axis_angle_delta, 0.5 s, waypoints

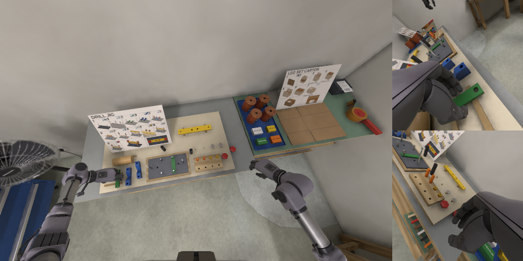R 310 -320 188, 0 0 -100, 82 57 0, 22, tips 15 29 124, 22 66 126, 5 65 125, -11 40 66, -27 38 60. L 278 503 43, 0 0 -100, -17 98 0, 29, tips 15 -25 124, 22 -69 125, 5 -69 125, -11 -40 66, -27 -38 60. Base. Head 0 66. Camera 220 0 928, 41 0 -91, 0 -100 0

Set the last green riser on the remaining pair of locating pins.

right gripper: 2.1; thumb: 0.0 0.1 0.0; index: 0.0 0.1 0.0; middle: 0.0 0.0 0.0; ring: 0.0 0.0 0.0; little: 0.0 0.0 -0.1
left position: 0.0 0.0 -0.4; rotation: 0.94 0.02 -0.33 0.2; gripper: 1.8; thumb: 0.0 -0.2 0.0; index: 0.0 0.8 0.0; middle: 0.0 0.7 0.0; ring: 0.0 0.0 0.0; little: 0.0 0.0 0.0
base: 0.0 0.0 0.0
